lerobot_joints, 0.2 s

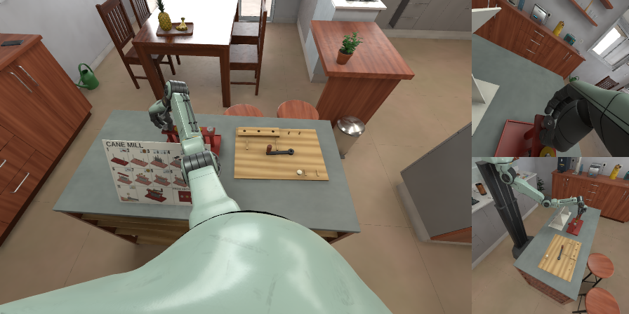R joints -31 49 53 25 -75 -44, 671 469 158, 0 0 -100, 28 96 0, 34, tips 20 30 148, 31 82 150, 8 83 150, -13 49 79. Torso joints 740. Base. Head 11 56. Camera 101 14 848, 55 11 -83, 19 -98 0
{"j1.pos": -31.0, "j2.pos": 48.5, "j3.pos": 53.5, "j4.pos": 25.0, "j5.pos": -74.6, "j6.pos": -43.6, "grip.pos": 29, "thumb_x.pos": 19.6, "thumb_y.pos": 29.6, "thumb_z.pos": 148.4, "index_x.pos": 30.8, "index_y.pos": 82.3, "index_z.pos": 149.7, "middle_x.pos": 7.8, "middle_y.pos": 82.8, "middle_z.pos": 149.9, "ring_x.pos": -13.4, "ring_y.pos": 48.6, "ring_z.pos": 79.3, "t1.pos": 740.1, "forward.pos": 0.0, "left.pos": 0.0, "turn_left.pos": 0.0, "pan.pos": 10.9, "tilt.pos": 55.9}

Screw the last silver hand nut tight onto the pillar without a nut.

{"j1.pos": -31.0, "j2.pos": 48.6, "j3.pos": 53.2, "j4.pos": 25.0, "j5.pos": -74.4, "j6.pos": -43.6, "grip.pos": 30, "thumb_x.pos": 19.7, "thumb_y.pos": 29.5, "thumb_z.pos": 148.4, "index_x.pos": 30.8, "index_y.pos": 82.3, "index_z.pos": 149.7, "middle_x.pos": 7.3, "middle_y.pos": 83.1, "middle_z.pos": 149.5, "ring_x.pos": -13.3, "ring_y.pos": 48.7, "ring_z.pos": 79.1, "t1.pos": 740.1, "forward.pos": -0.1, "left.pos": 0.0, "turn_left.pos": 0.0, "pan.pos": 10.9, "tilt.pos": 55.9}
